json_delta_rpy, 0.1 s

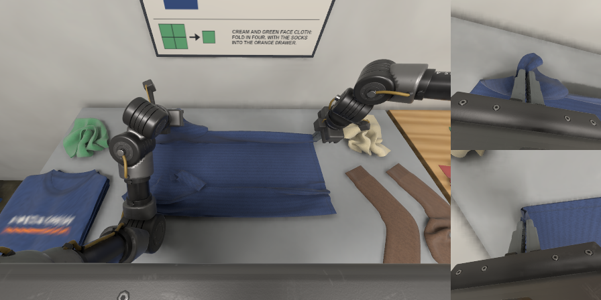R 572 -337 890, 28 0 -96, -96 1 -28, 4. L 579 178 979, 72 0 -70, -1 -100 0, 5. Base. Head 0 54. Camera 123 0 1432, 58 0 -81, 0 -100 0

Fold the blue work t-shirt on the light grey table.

{"right": {"position": {"x": -5.8, "y": 0.4, "z": -2.2}, "rotation": {"roll": 0.0, "pitch": -1.5, "yaw": 0.0}, "grip": 0.06}, "left": {"position": {"x": -12.8, "y": 0.1, "z": -6.4}, "rotation": {"roll": 0.0, "pitch": -0.8, "yaw": 0.0}, "grip": 0.06}}
